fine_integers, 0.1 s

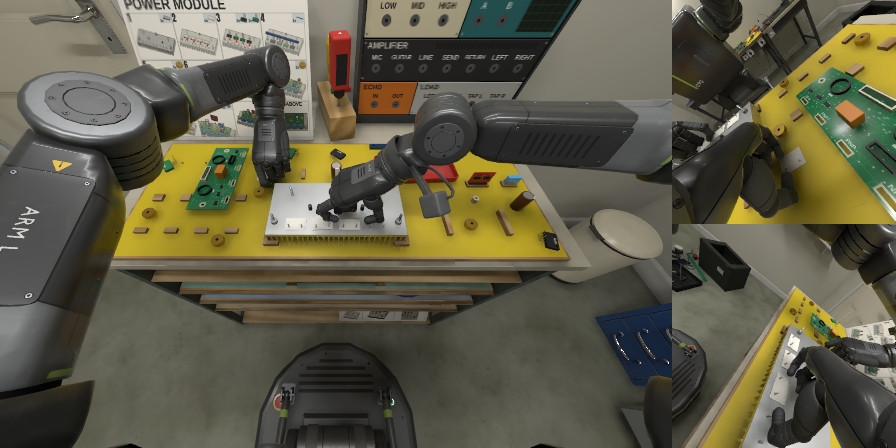R 417 -29 42, -2 0 -100, 5 100 0, 32, tips 15 14 107, 16 77 107, 6 45 63, -10 42 56, -22 42 51. L 567 153 8, 0 0 -100, 100 -2 0, 11, tips 18 -28 106, 18 -65 107, 6 -43 67, -10 -40 59, -21 -40 53. Base. Head 0 45. Camera 181 -1 410, 54 0 -84, 0 -100 0
41715,-2870,4226,-727,-31253,20,3182,1548,1412,10739,1606,7673,10739,612,4514,6262,-988,4171,5608,-2199,4202,5072,56745,15310,753,-22427,-21951,-16,1091,1762,-2826,10642,1755,-6505,10740,626,-4330,6673,-961,-4019,5893,-2125,-4021,5327,0,0,0,2,7854

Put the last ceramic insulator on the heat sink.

41726,-3399,6517,-741,-31261,-73,3387,1568,1345,10687,1526,8062,10794,615,4434,6315,-1003,4127,5597,-2148,4163,5103,56772,15368,585,-22434,-21959,-12,0,1765,-3412,10417,1866,-5806,10513,625,-4329,6450,-964,-4116,5666,-2117,-4108,5189,6,-9,1,-5,7851
